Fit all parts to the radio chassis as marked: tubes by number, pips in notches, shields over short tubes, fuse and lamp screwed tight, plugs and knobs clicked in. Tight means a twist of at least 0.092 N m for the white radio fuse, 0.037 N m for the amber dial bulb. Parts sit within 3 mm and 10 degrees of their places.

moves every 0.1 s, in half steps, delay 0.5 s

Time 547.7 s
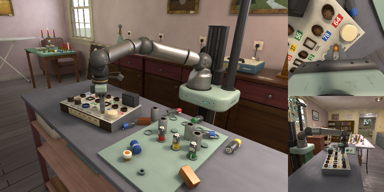C522 R453599450500600500506500400016e500534527

R500494500500592500500
R500494500500592500500
R500494500500594500500
R500494500502594501500e504492495
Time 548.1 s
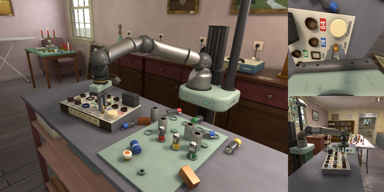C522 R453599450500600501444501417016e501531526

R500494500500592500500
R500494500500592500500
R500494500500592500500
R500494500500578500500
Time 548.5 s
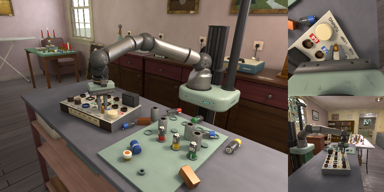C522 R453599450501600500403501474016e502528525

R500494500500560500500
R500494500502534501500
hold
hold
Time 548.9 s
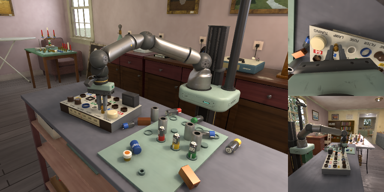C522 R453599450501600500410501544016e503526524

R500494500499522502500
R500494500499550502500
R500494500500572500500
R500494500500586500500
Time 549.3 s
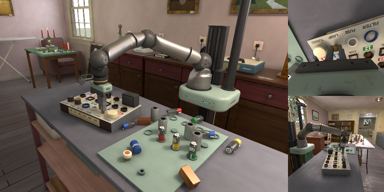C522 R453599450501600501432500574016e504525523

R500494500500592500500
R500494500500592500500
R500494500500592500500
R500494500500594500500
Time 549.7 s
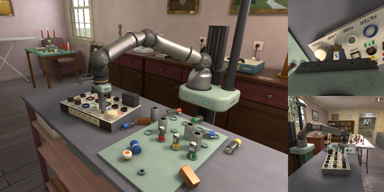C522 R453599450500600500454500589016e505523522

R500494500500594500500
R500494500500592500500
R501494498500592500500
R500494500502594501500
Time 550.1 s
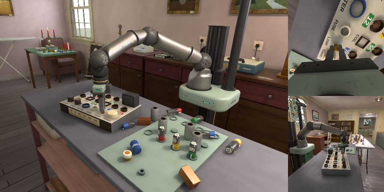C522 R453599450500600500521500598016e506520520

R500494500502594501500
R500494500500590500500
R500494500500576500500
R501494498500558500500
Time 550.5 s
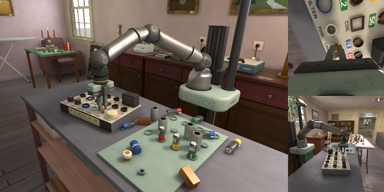C522 R453599450500600499580500560016e509517517

R500494500499532502500
R500494500499512502500
R500494500500502500500
hold
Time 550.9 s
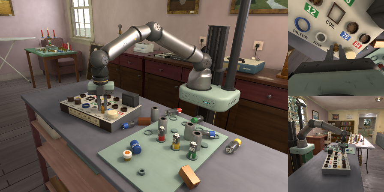C522 R453599450500600500599500488016e511514514

R500494500500498500510
hold
R502500501500496500500
R500506500500472500500
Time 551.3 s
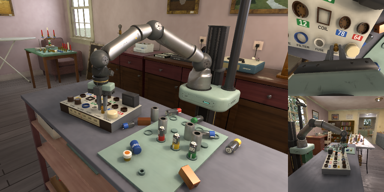C522 R453599450500600500596500473016e512513513

R500506500500442500500
R502506501500416500500
R501504503500400500500
R499500502500392500500
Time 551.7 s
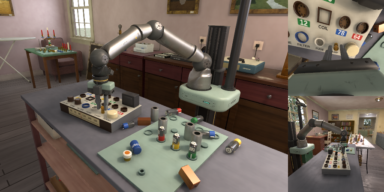C522 R453598449500600500597500474026e512513513

R498500499500390500500
R500500500500390500500
R500500500500390500500
R500500500500390500500
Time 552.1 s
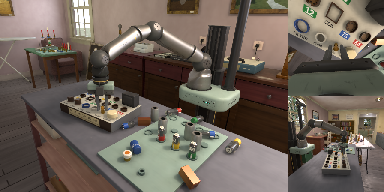C522 R453599450500600500597500524026e510516516

R501500498500390500500
R500500500500390500500
R500500500499390502500
R500500500499390502500
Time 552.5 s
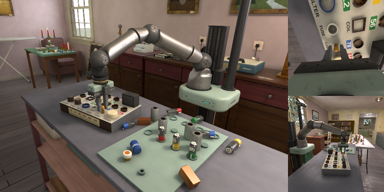C522 R453599450500600500547500588026e507520519

R499500502500390500500
R500500500500390500500
R500500500500390500500
R500500500500390500500
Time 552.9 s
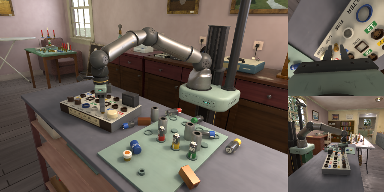C522 R453599449500600500465500594026e505523522

R500502500500390500500
R500502500500390500500
R500500500500390500500e491522507
R500500500500390500500
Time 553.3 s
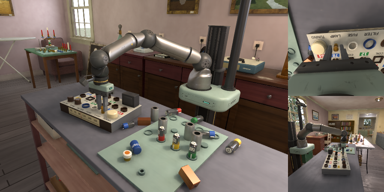C522 R453599449500600500407500536026e503527524

R500500500500390500500
R500500500500390500500
R500500500500394500500
R500500500500408500500
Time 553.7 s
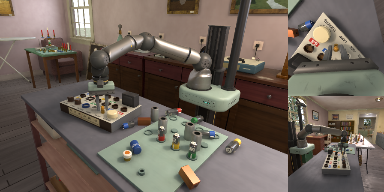C522 R453599449500600500411500454026e501531526

R500500500502430501497
R500500500500462500500
R501500498500488500500
R500500500500498500497
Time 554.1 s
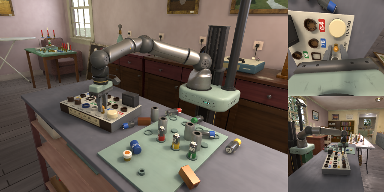C522 R453599450500600500475500403026e500534527

hold
R500500500500500500497
R500500500
R500500500500500500497
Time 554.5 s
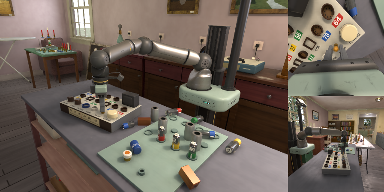C522 R453599450500600500518500402023e499535527

hold
hold
hold
hold
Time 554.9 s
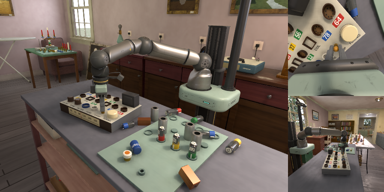C522 R453599450500600500519500402016e499535527

R500500500500524500500
R500500500500552500500
R500500500500572500500
R500498500500586500500
R500496500500592500500
R500496500500592500500e503490497
R500494500500594500500
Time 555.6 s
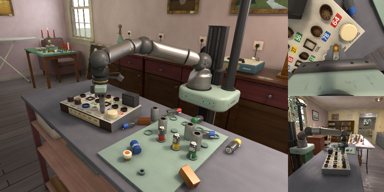C522 R453599450500600500500500400016e500534527

R500494500500594500500
R500494500500592500500
R500494500500592500500
R500494500500594500500
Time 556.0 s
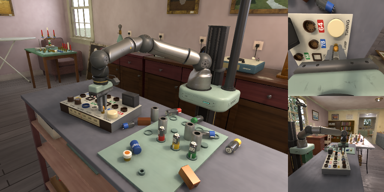C522 R453599450500600500437500423016e501532526

R500494500500594500500
R500494500500592500500
R500494500500590500500
R500494500500578500500
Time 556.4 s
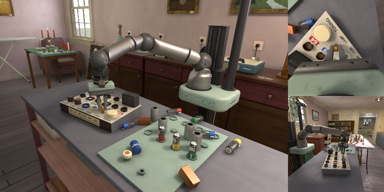C522 R453599450500600500401500483016e502529525

R500494500500560500500
R500494500500532500500
R500494500500510500500
hold
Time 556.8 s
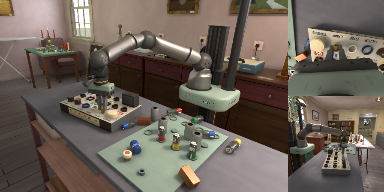C522 R453599450501600500414501552016e503526523

hold
R500494500500524500500e500500500
R500494500500550500500
R500494500500570500500
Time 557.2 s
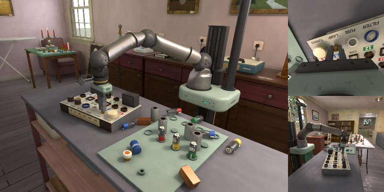C522 R453599450501600500432501574016e504524523

R500494500502586501500
R500494500502592501500
R500496500500594500500
R502498501500594500500
